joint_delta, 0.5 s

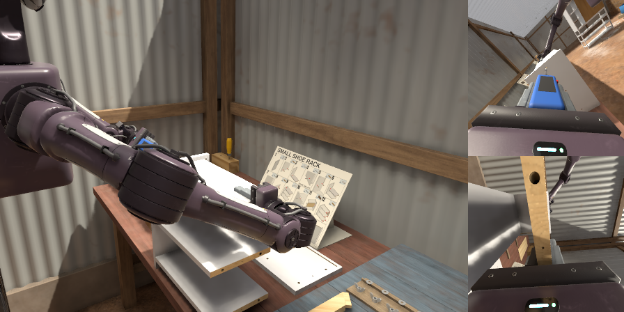R joints 64 70 -96 77 15 84 -18, 490 -272 338, -2 100 0, 0 0 100, 16. L joints 87 75 -130 94 32 71 -147, 443 220 343, 2 -100 -1, -71 -1 -71, 42. Torso joints 812. Base. Camera 8 -940 711, 54 78 -31, 82 -57 1

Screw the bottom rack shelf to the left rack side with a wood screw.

R505501497503497500503485 L515494490516484480489490 B500500500
